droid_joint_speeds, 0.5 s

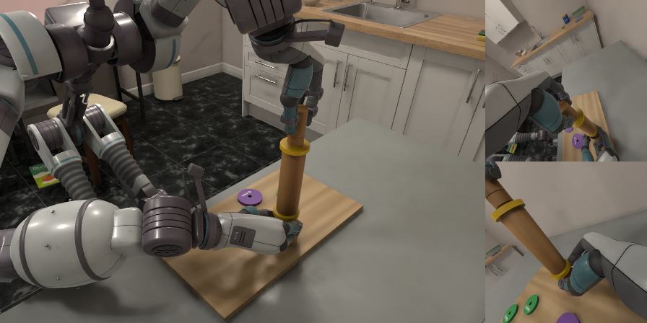R joints 90 43 -53 98 -90 38 -133, 825 -21 884, -15 87 -46, 98 17 0, 11, tips 22 37 153, 24 80 155, 9 56 79. L joints 165 -6 -135 55 127 -113 141, 824 -13 1110, -1 1 -100, 25 -97 -1, 19, tips 22 -38 153, 34 -81 154, 8 -75 154. Torso joints 273. Camera 1158 -514 1411, -56 62 -55, 73 68 2

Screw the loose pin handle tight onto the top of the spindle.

[0.00, 0.00, 0.00, 0.00, 0.00, 0.00, 0.00, 1.00, 0.000, 0.000, 0.000, 0.000, 0.000, 0.000, 0.000, 0.000, 0.000, -0.16, 0.68, 0.85, 0.92, -1.25, 0.55, -1.24, 0.96, 0.002, -0.017, -0.008, -0.001, 0.009, -0.004, 0.001, 0.007, -0.003, -0.001]
